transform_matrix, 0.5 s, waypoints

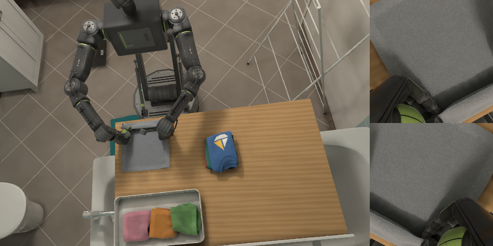R 515 -100 883, -77 25 -59, 61 0 -79, 0, tips 16 39 125, 21 54 126, 3 54 126, -12 49 121, -29 53 110. L 512 60 884, -78 -21 -59, -60 1 80, 0, tips 18 -38 124, 21 -54 126, 4 -52 124, -12 -50 120, -29 -53 110. Base. Camera 1077 297 2248, -38 -7 -92, 8 99 -11
right matrix: 0.199 0.610 -0.767 0.515 0.969 -0.005 0.247 -0.100 0.147 -0.792 -0.592 0.883; gripper: 0.000; thumb: 0.016 0.039 0.125; index: 0.021 0.054 0.126; middle: 0.003 0.054 0.126; ring: -0.012 0.049 0.121; little: -0.029 0.053 0.110
left matrix: 0.164 -0.603 -0.781 0.512 -0.977 0.012 -0.215 0.060 0.139 0.798 -0.587 0.884; gripper: 0.000; thumb: 0.018 -0.038 0.124; index: 0.021 -0.054 0.126; middle: 0.004 -0.052 0.124; ring: -0.012 -0.050 0.120; little: -0.029 -0.053 0.110
base: 0.000 0.000 0.000

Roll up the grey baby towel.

right matrix: 0.199 0.610 -0.767 0.521 0.969 -0.005 0.247 -0.099 0.147 -0.792 -0.592 0.886; gripper: 0.023; thumb: 0.015 0.028 0.124; index: 0.021 0.065 0.125; middle: 0.004 0.067 0.125; ring: -0.012 0.066 0.122; little: -0.028 0.068 0.109
left matrix: 0.165 -0.603 -0.780 0.519 -0.977 0.012 -0.215 0.061 0.139 0.798 -0.587 0.887; gripper: 0.023; thumb: 0.015 -0.028 0.124; index: 0.021 -0.065 0.126; middle: 0.004 -0.066 0.126; ring: -0.013 -0.065 0.122; little: -0.028 -0.068 0.109
